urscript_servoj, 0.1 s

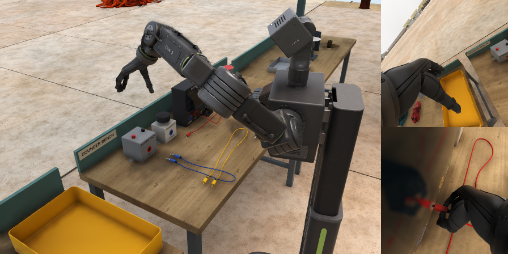R joints 29 41 -6 58 27 -72 110, 561 -540 38, 54 29 -79, -31 -81 -50, 3, tips 15 27 90, 15 48 91, 6 38 53, -9 36 47, -19 34 43. L joints -29 138 56 93 108 -72 43, 527 212 536, 0 0 -100, -100 0 0, 81, tips 13 10 103, 18 -89 104, 3 -90 105, -11 -90 102, -24 -88 86. Torso joints 796. Base. Camera 44 1099 973, 28 -81 -50, -95 -31 -3
servoj([0.5086, 0.7092, -0.1096, 1.0096, 0.4747, -1.2638, 1.9137]) # right
rq_move(245) # right
set_thumb([0.015, 0.027, 0.090]) # right
set_index([0.015, 0.048, 0.091]) # right
set_middle([0.006, 0.038, 0.053]) # right
set_ring([-0.009, 0.036, 0.047]) # right
set_little([-0.019, 0.034, 0.043]) # right
servoj([-0.5022, 2.4135, 0.9755, 1.6275, 1.8787, -1.2640, 0.7575]) # left
rq_move(0) # left
set_thumb([0.013, 0.010, 0.103]) # left
set_index([0.018, -0.089, 0.104]) # left
set_middle([0.003, -0.090, 0.105]) # left
set_ring([-0.011, -0.090, 0.102]) # left
set_little([-0.024, -0.088, 0.086]) # left
set_torso([0.796])
set_base([0.000, 0.000, 0.0000])

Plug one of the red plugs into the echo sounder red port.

servoj([0.4844, 0.7035, -0.0981, 1.0337, 0.4485, -1.2158, 1.9578]) # right
rq_move(255) # right
set_thumb([0.019, 0.050, 0.075]) # right
set_index([0.020, 0.027, 0.075]) # right
set_middle([0.006, 0.037, 0.053]) # right
set_little([-0.018, 0.035, 0.043]) # right
servoj([-0.5047, 2.4158, 0.9755, 1.6242, 1.8788, -1.2631, 0.7565]) # left
set_base([0.000, 0.000, 0.0001])
